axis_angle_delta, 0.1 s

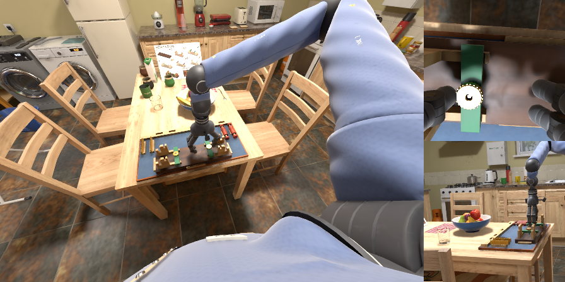R 590 -98 90, 0 0 -100, -1 100 0, 80, tips 0 -52 177, 15 50 178, -15 50 178. Base. Camera 131 -25 670, 63 -16 -76, -25 -97 0

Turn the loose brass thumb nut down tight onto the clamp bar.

position: -0.9 0.9 0.0; gripper: 6.9; thumb: 0.0 0.0 0.0; index: 0.0 0.0 0.0; middle: 0.0 0.0 0.0
base: 0.0 0.0 0.0
